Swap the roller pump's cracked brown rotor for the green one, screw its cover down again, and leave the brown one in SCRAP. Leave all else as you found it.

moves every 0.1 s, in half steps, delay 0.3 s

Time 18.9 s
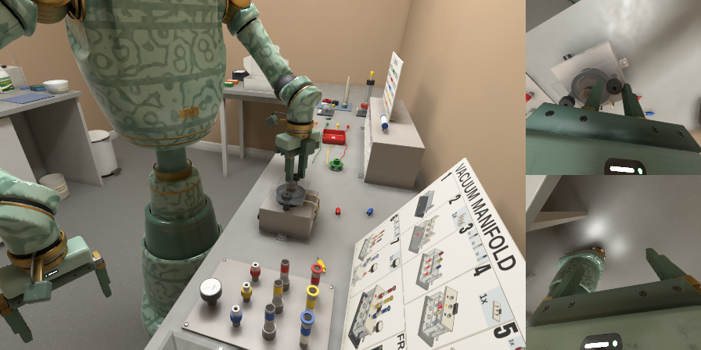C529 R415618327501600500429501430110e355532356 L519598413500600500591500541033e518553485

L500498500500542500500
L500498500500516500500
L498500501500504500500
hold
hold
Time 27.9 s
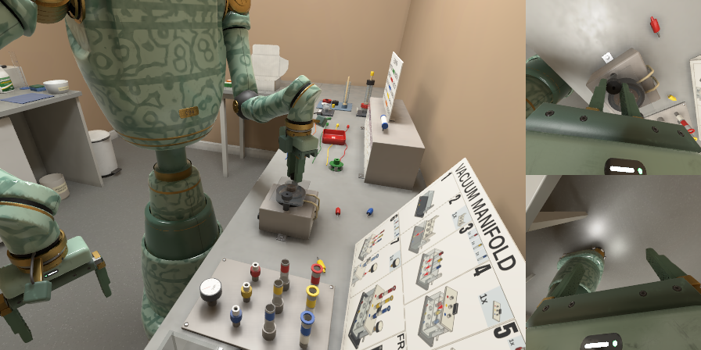C529 R415618327501600500429501430110e355532356 L519597413500600500544500410024e486564473

L500498500500618500500
L500498500500618500500
L500498500500616500500
L500500500501616502500
L500500500501616502500
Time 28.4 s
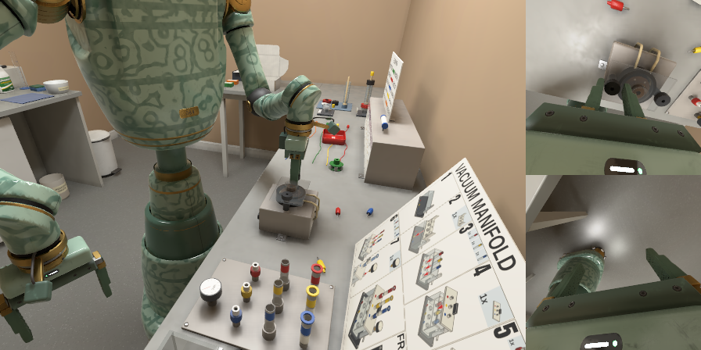C529 R415618327501600500429501430110e355532356 L519597412501600500444500417032e500562480

L500498500500616500500e527490509
L501498502500616500500
L500498500500616500500
L500500500500616500500e518490506
L498500501500616500500
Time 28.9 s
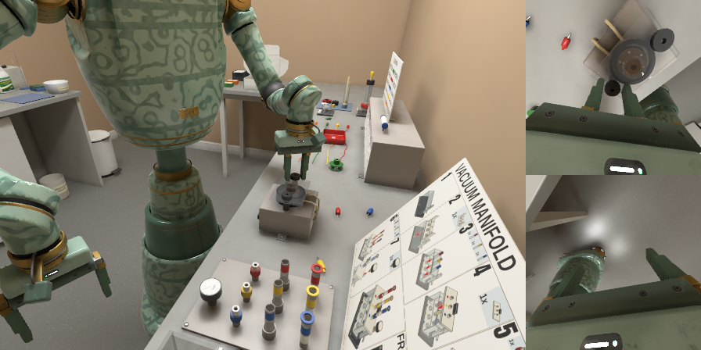C529 R415618328500600500429501430110e355532356 L519597412501600500400501503032e510559483

L498498501500616500500
L500498500500616500500e514492503
L503500501500616500500
L500500500500616500500
L498498501500616500500e509494504
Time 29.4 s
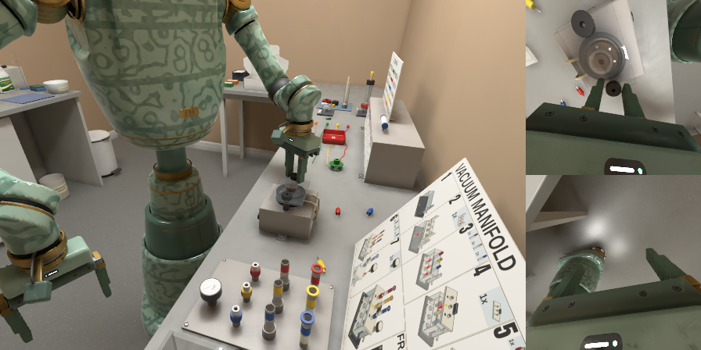C529 R415618327501600500429501430110e355532356 L519597413501600500470500595032e515556484

L499498503500618500500
L500500500500618500500
L500500500500616500500e508494502
L500500500500616500500
L500498500500616500500
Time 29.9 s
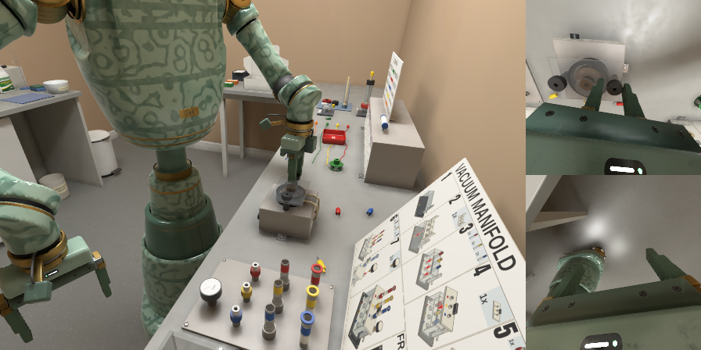C529 R415618327501600500429501430110e355532356 L519597413500600500573500568032e518553485

L501498502500610500500e507494503
L499500503500578500500
L498500501500534500488
L500498500498468501500
L500498500498410501500
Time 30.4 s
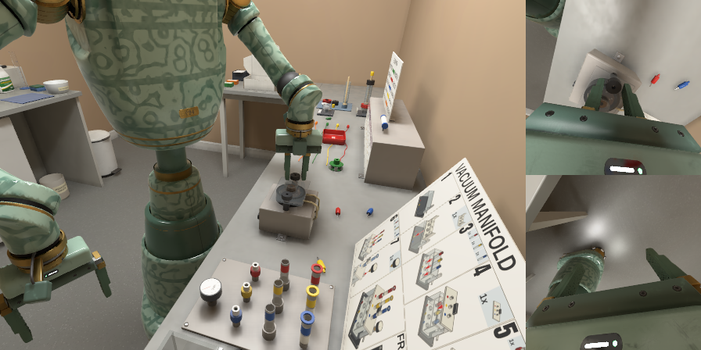C529 R415618327501600500429501430110e355532356 L519597413500600500598500481032e520552485

L500498500500386500500e489510497
L497498499500384500494
L497498499500384500500
L497498499500384500500e487508498
L497498499498384501500
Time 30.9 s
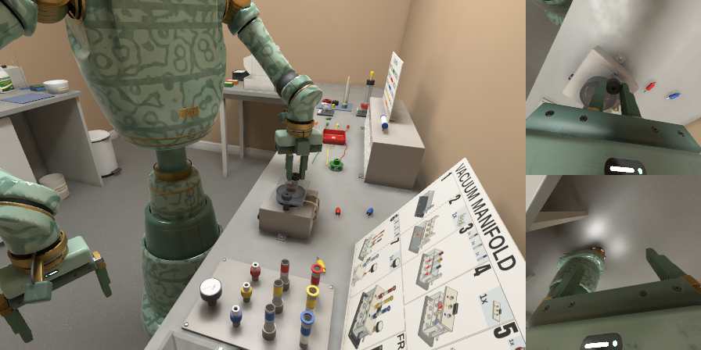C529 R415618327500600500429501430110e355532356 L520597413500600500592500539024e519553485

L496498498498384501500
L496498498498384501500e485510495
L496500498498384501500
L495500496498382501500
L495500496498382501500e482510494
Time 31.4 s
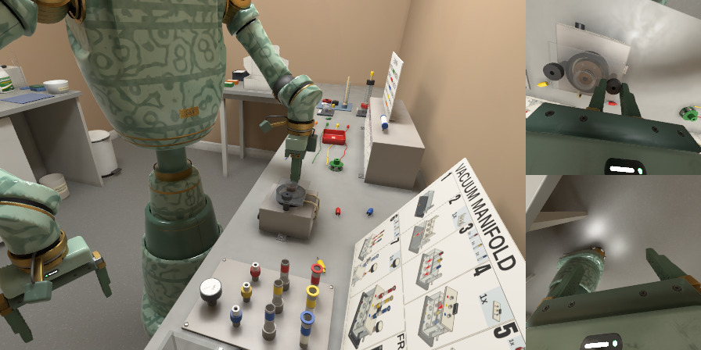C529 R415618328500600500429501430110e355532356 L520597413501600500506500600024e516555485

L495500496498384501500
L497500495498384501500e478512495
L497500495498384501500
L497500495498384501500
L499500494498382501500e471514492
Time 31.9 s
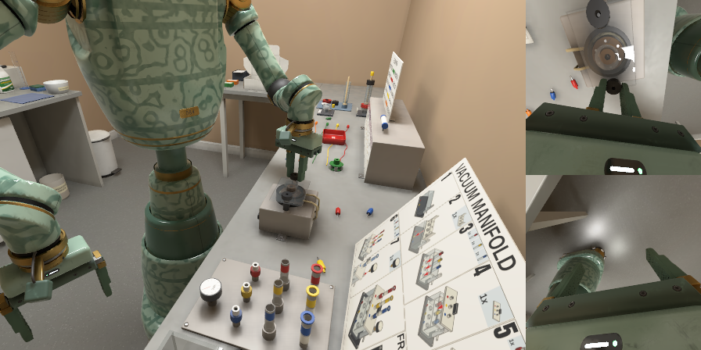C529 R415618328500600500429501430110e355532356 L520597413501600501413500549024e511558484

L499500494497382499500
L499500494497384499500
L499500494497384499500
L501500495497384499500e457514484
L501500495497382499500
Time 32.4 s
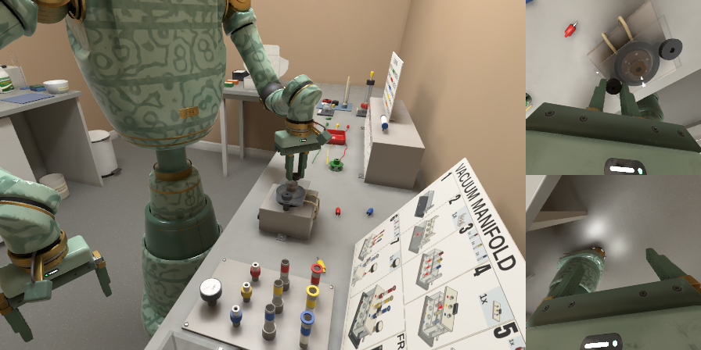C529 R415618328501600500429501430110e355532356 L519597413500600501418500442024e504561482

L501500495499382498500
L501500497500390500500
L501500497499422498500
L501500497499466498510
L501500497498532501508e523498511
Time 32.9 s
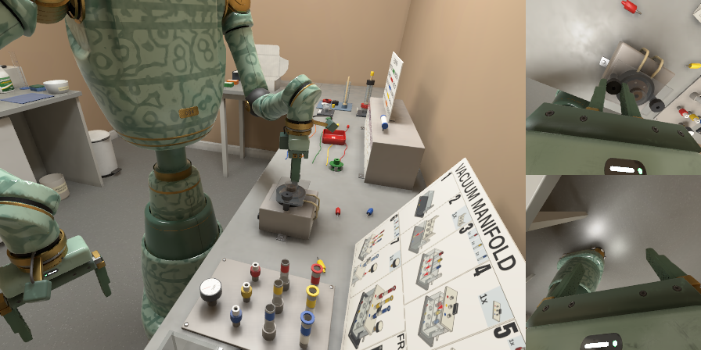C529 R415618328501600500429501430110e355532356 L519597413500600500515500401024e491564476

L502500499500590500500
L501500502500612500500
L501498502500616500500
L500498500500618500500
L498500501500616500500
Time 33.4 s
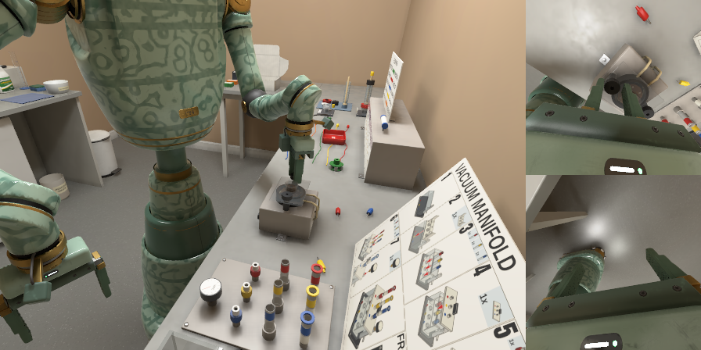C529 R415618327500600500429501430110e355532356 L519597412500600500497500400032e497563478

L500500500498616501500
L500498500501616502500
L500498500500616500500e524488504
L500500500500616500500
L501500502500616500500
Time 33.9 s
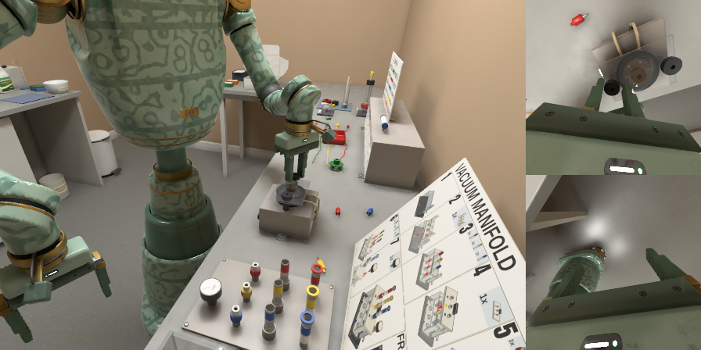C529 R415618327501600500429501430110e355532356 L519597412500600500408500460032e508559482

L499498503500616500500e516490504
L500498500500616500500
L499500498500618500500
L500500500500616500500e514494503
L501498502500616500500
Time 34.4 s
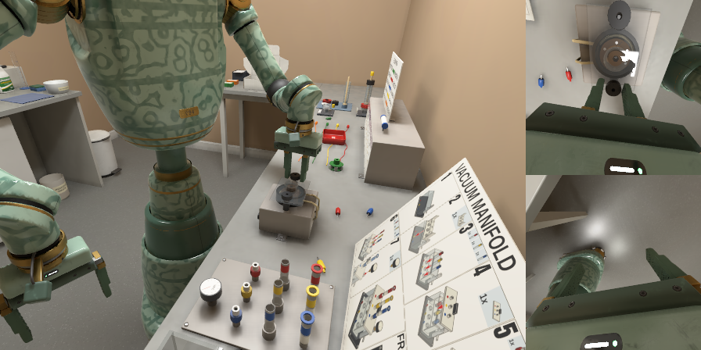C529 R415618327501600500429501430110e355532356 L519597413500600500424500565032e513556484

L498498501500616500500
L498498501500616500500e509492504
L500500500500616500500
L500500500500616500500
L501500502500616500500e508496505
